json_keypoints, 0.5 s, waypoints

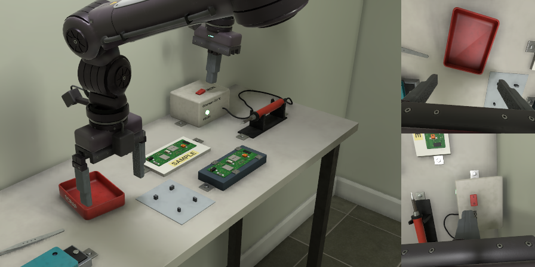R 570 -133 909, 9 7 -99, 95 -31 6, 0. L 581 313 863, 0 0 -100, -31 -95 0, 110. Base. Camera 153 960 1358, 33 -82 -46, -92 -38 1
{"right": {"points": [559.8, -141.9, 1027.7, 560.9, -129.8, 907.9, 579.9, -136.0, 909.1]}, "left": {"points": [580.7, 313.2, 983.0, 560.4, 251.1, 863.1, 601.3, 374.5, 862.8]}, "base": [0.0, 0.0, 0.000]}

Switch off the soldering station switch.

{"right": {"points": [579.1, -128.6, 1007.4, 577.5, -127.9, 887.0, 596.5, -134.1, 888.3]}, "left": {"points": [580.5, 313.3, 983.2, 560.2, 251.3, 863.4, 601.1, 374.7, 863.1]}}
